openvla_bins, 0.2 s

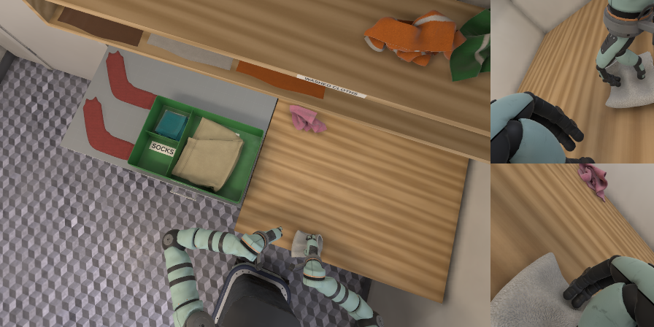R 265 349 1221, -1 20 98, 30 -93 19, 36, tips 12 15 104, 17 63 106, 3 64 105. L 106 281 1116, 0 20 98, -90 43 -9, 18, tips 13 -24 104, 17 -55 105, 3 -55 105. Base. Camera 2073, 0 -21 -98

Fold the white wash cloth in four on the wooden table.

128 129 128 127 129 131 109 128 128 128 128 128 128 128 127 128 128 128 128 128 128 128 57 128 128 128 128 128 128 128 128 128 128 128 128
